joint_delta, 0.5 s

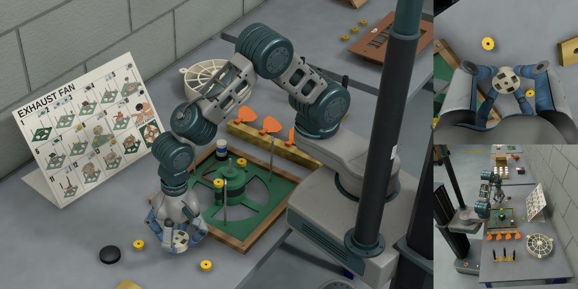R joints -3 -80 35 98 0 48 50, 277 422 857, 0 0 -100, 84 54 0, 49, tips 0 -33 156, 34 0 157, 0 35 157, -34 0 157. Torso joints 577. Base. Camera -609 1089 2024, 58 -52 -63, -67 -74 0

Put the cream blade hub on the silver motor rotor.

R578465316581499605457485t500522490i466500483m500465482r534500482 B500500500
